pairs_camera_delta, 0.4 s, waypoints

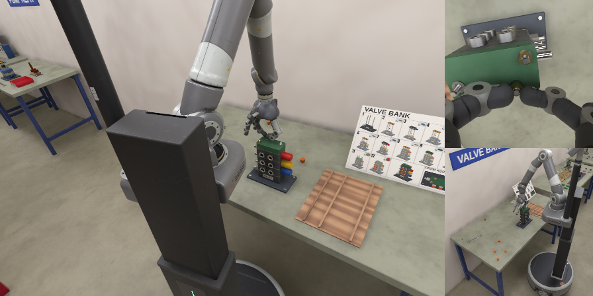R 191 -51 1135, 12 80 58, -64 -38 66, 6, tips 0 -18 159, 30 95 176, 0 11 160, -30 96 176. Base. Camera 860, -12 -80 -59

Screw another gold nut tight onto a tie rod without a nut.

position x=+1 y=+0 z=+0 rotation rx=+6.2 ry=+39.3 rz=+28.8 grip=-6 thumb thumb_x=+0 thumb_y=+6 thumb_z=-3 index index_x=+0 index_y=+0 index_z=+0 middle middle_x=+0 middle_y=-7 middle_z=-4 ring ring_x=+0 ring_y=-1 ring_z=+0 | base forward=+0 left=+0 turn_left=+0.0
